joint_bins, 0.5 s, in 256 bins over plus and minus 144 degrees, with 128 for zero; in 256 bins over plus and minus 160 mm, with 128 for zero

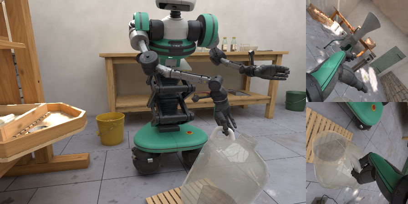R joints 71 -2 -72 54 60 -66 -126, 576 118 479, 57 23 -79, -81 25 -52, 4, tips 24 40 122, 22 55 125, 3 64 125, -12 59 120, -28 55 109. L joints -30 34 26 126 49 9 80, 489 371 731, 79 -61 -4, -61 -79 -4, 96, tips 15 12 123, 21 -106 124, 4 -106 125, -13 -107 122, -28 -104 102. Torso joints 71. Camera 1226 -312 792, -96 15 -24, 16 99 -2

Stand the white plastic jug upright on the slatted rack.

130 128 124 126 131 131 128 0 128 128 128 128 128 128 128 128 128 128 128 128 128 128 128 128 128 128 128 128 128 128 255 128 128 128 128 128 128 128 128 128 128 128 128 128 128 128 128
